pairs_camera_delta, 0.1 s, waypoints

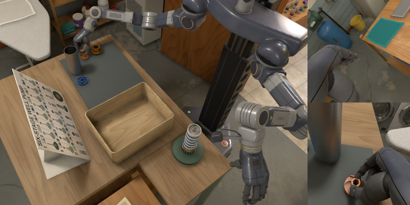R -401 -283 1511, 8 86 50, -95 22 -21, 5, tips 15 32 124, 16 59 125, 7 44 72, -10 40 64, -21 39 58. L 266 246 817, -4 58 82, -21 -80 56, 96, tips 15 12 123, 21 -106 124, 4 -106 125, -13 -107 122, -28 -104 102. Base. Camera 1126, 5 -58 -81

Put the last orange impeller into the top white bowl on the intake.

R: position x=+22 y=+7 z=-28 rotation rx=-0.1 ry=+0.1 rz=-0.1 grip=-5 thumb thumb_x=+1 thumb_y=+10 thumb_z=-3 index index_x=+2 index_y=-10 index_z=-3 middle middle_x=+0 middle_y=+0 middle_z=-3 ring ring_x=+0 ring_y=+0 ring_z=-3 little little_x=+1 little_y=+1 little_z=-3 | L: position x=+0 y=+0 z=+0 | base forward=+0 left=+0 turn_left=+0.0
